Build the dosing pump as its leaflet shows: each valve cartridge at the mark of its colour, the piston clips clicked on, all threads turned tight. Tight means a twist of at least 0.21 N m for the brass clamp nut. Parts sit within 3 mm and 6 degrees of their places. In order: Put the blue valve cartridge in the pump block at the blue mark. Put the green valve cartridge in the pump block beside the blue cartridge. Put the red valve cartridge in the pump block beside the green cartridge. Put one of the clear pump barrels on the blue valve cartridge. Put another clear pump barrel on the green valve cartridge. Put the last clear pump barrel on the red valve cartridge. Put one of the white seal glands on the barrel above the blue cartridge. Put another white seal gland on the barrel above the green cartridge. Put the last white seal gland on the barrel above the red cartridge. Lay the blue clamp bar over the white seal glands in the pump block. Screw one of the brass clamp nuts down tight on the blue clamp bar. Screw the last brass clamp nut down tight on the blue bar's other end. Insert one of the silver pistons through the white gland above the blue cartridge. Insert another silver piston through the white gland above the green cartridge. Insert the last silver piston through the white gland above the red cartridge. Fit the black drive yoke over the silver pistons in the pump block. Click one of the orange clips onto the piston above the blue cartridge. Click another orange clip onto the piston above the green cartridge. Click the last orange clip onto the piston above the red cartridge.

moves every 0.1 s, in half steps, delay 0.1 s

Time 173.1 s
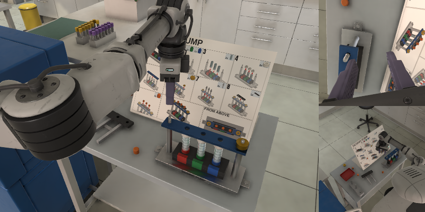C538 R504602394500600500507500600046e463554314

R441510561499462502500e511506533
R443510562501462503500e512506537
R445510563502462501500e511506539
R445512563500460500500e511508545
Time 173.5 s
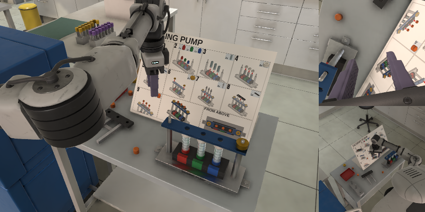C538 R491604407500600499479501598046e465555321

R447514563500460500500e510508549
R450514566499460502500e510508557
R454514567499460502500e508508557
R455516570500462500500e506506562
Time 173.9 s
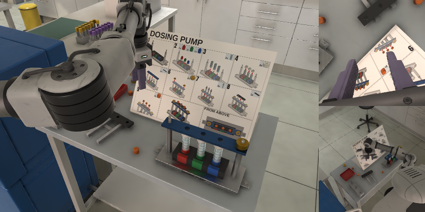C538 R479607422500600499449501586046e468557335

R457518571500462500500
R461518574500460500500
R464518577502460501500
R467520580502462501500
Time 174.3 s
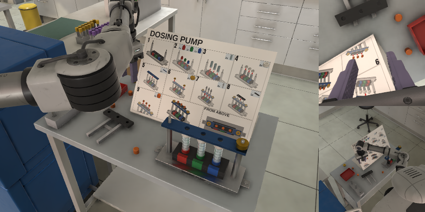C538 R471611437500600499427501568046e468559349

R473522582500462500500
R479526583500460500500e487508584
R484528587500460500500
R491528589500462500500
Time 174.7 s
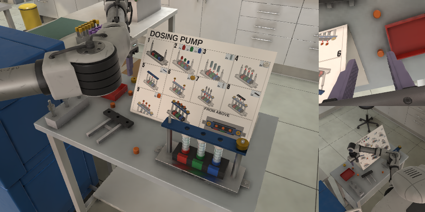C538 R465615452500600499413500549046e466561362

R500534590500462500500
R512538591500462500500
R519542587502462501500e458520588
R525546575503466499500e457518577
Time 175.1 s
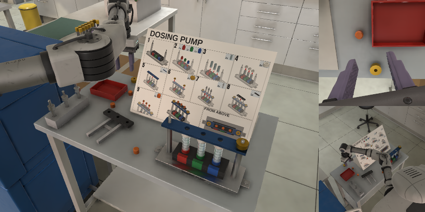C538 R466623473499600499402500520046e458566385

R527548556501472498500
R522546538501478498500
R514538521502484501500
R508522507
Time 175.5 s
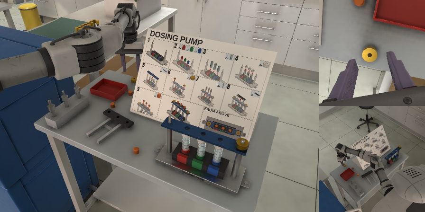C538 R470632483500600499400500500046e451571396

R504506501501498498500
hold
R500500500
R502502501
